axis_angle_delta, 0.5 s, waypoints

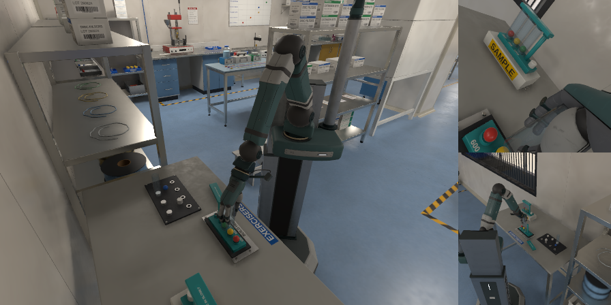R 496 -264 974, 4 -2 -100, 84 -54 4, 25, tips 15 27 124, 24 67 125, 6 67 125. Base. Camera 1084 -212 1587, -85 -9 -52, -11 99 1

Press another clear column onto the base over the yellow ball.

position: -0.2 0.1 -1.1; rotation: -0.05 0.62 -0.78 0.1; gripper: 1.0; thumb: 0.1 0.9 -0.2; index: -0.1 -0.5 -0.1; middle: 0.0 -0.4 -0.1
base: 0.0 0.0 0.0
